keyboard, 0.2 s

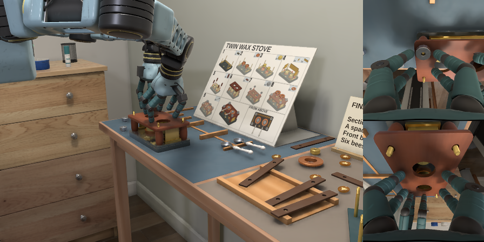R -67 267 1051, -25 88 40, -85 0 -52, 60, tips 18 -38 131, 19 38 131, -19 37 131, -19 -38 131. L -104 270 1148, -9 99 -5, 50 0 -86, 31, tips 19 24 131, 19 -23 131, -19 -23 131, -19 23 131. Base. Camera 1179, -1 27 96, 100 3 0

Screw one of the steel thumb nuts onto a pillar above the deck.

R> z2 L> d6 s4 i1 q24 x1
